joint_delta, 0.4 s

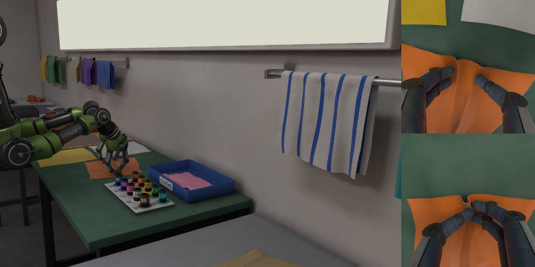R joints -20 3 104 -14 -70 -158, 524 -85 16, 0 0 -100, -100 2 0, 0, tips 0 0 143, 12 15 145, -12 10 146. L joints -16 7 99 -10 -68 -165, 559 104 18, 0 0 -100, 100 -3 0, 34, tips 0 19 146, 12 -30 147, -12 -34 147. Torso joints 647. Base. Camera 18 -1484 487, 53 82 -21, 84 -54 0

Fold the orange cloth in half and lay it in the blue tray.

R500500497498502501500t500503499i500499500m500496499 L502504490501505499490t500489499i500500500 B500500500
